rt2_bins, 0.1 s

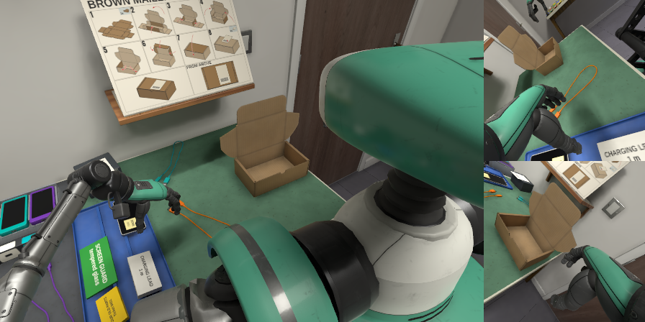R 465 -312 1024, 15 9 -98, 84 52 17, 66, tips 15 6 124, 24 87 126, 7 87 126, -10 40 66, -21 39 60. L 421 293 946, 0 2 -100, -24 97 2, 84, tips 15 8 124, 21 -91 125, 4 -91 125, -12 -91 122, -28 -91 109. Base. Camera -72 279 1502, 70 -32 -64, -43 -90 -2

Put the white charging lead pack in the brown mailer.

0 128 128 128 128 128 128 79 128 128 128 128 128 128 128 128 128 128 128 128 128 128 128 122 133 125 129 128 125 57 128 125 128 128 128 128 128 128 128 128 128 128 128 128 128 128 128 128
